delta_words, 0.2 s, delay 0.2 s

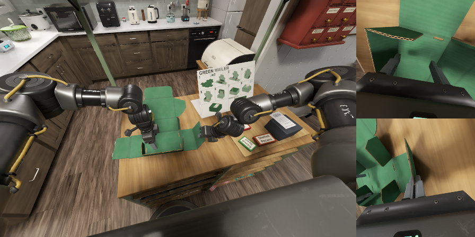R 125 553 345, -39 86 32, 92 37 13, 3. L -122 554 320, 13 99 1, -15 1 99, 76. Base. Head -11 49. Camera 1450, 0 76 65, 100 0 0

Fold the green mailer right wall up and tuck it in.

R right 0 tipaway 0 open 2 L down 43 near 1 tipaway 0 B500500500 E500500
